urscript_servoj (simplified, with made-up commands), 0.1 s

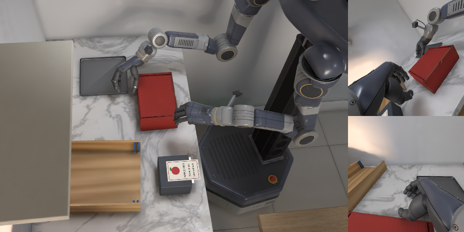R joints 2 18 4 87 26 -58 23, 593 -141 76, 22 63 -74, 94 -33 0, 41, tips 15 19 125, 21 75 125, 4 74 125, -12 75 122, -28 76 109. L joints -35 -9 32 125 34 -62 -29, 427 86 140, 34 -24 -91, -74 52 -42, 30, tips 15 -23 124, 21 -68 125, 4 -69 125, -13 -70 121, -28 -72 109. Torso joints 557. Base. Camera 758 767 1321, -21 -50 -84, -95 30 6
right: servoj([0.0421, 0.3070, 0.0687, 1.5205, 0.4545, -1.0091, 0.4028])
right: rq_move(147)
right: set_thumb([0.015, 0.019, 0.125])
right: set_index([0.021, 0.075, 0.125])
right: set_middle([0.004, 0.074, 0.125])
right: set_ring([-0.012, 0.075, 0.122])
right: set_little([-0.028, 0.076, 0.109])
left: servoj([-0.6169, -0.1514, 0.5543, 2.1830, 0.5941, -1.0830, -0.5068])
left: rq_move(175)
left: set_thumb([0.015, -0.023, 0.124])
left: set_index([0.021, -0.068, 0.125])
left: set_middle([0.004, -0.069, 0.125])
left: set_ring([-0.013, -0.070, 0.121])
left: set_little([-0.028, -0.072, 0.109])
set_torso([0.557])
set_base([0.000, 0.000, 0.0000])

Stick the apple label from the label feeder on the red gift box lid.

right: servoj([0.0414, 0.3061, 0.0685, 1.5230, 0.4532, -1.0078, 0.4040])
right: rq_move(145)
right: set_thumb([0.014, 0.019, 0.125])
right: set_middle([0.004, 0.075, 0.125])
right: set_little([-0.028, 0.077, 0.109])
left: servoj([-0.5956, -0.3052, 0.6722, 2.2117, 0.7751, -0.9453, -0.5815])
left: rq_move(181)
left: set_thumb([0.015, -0.024, 0.124])
left: set_index([0.021, -0.069, 0.125])
set_torso([0.556])
